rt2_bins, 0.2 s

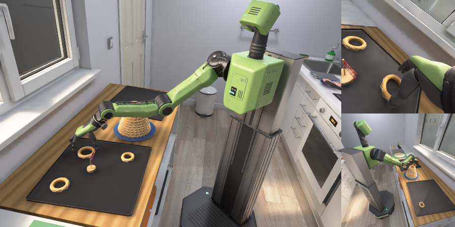R 698 -367 42, 2 1 -100, 86 -51 1, 91, tips 15 -6 124, 21 100 125, 4 100 125, -13 101 122. Base. Camera 957 546 758, -56 -67 -49, -79 61 7

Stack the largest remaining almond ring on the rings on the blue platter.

0 128 128 120 128 128 128 12 128 128 128 128 128 128 128 128 128 128 128 128 128 128 128
